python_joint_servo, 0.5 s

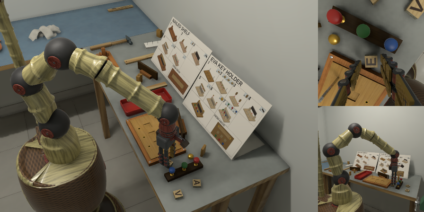R joints 38 -15 55 84 5 54 -159, 431 -287 50, 6 4 -100, -87 -49 -7, 44. Torso joints 104. Base. Camera 70 -986 1073, 30 67 -68, 91 -42 0
arm.servo_j([0.658, -0.254, 0.954, 1.469, 0.080, 0.950, -2.784])
arm.gripper.move(0.044)
torso.move(0.104)
base.move(0.000, 0.000, 0.000)

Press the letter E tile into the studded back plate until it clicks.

arm.servo_j([0.649, -0.233, 0.973, 1.472, 0.056, 0.911, -2.757])
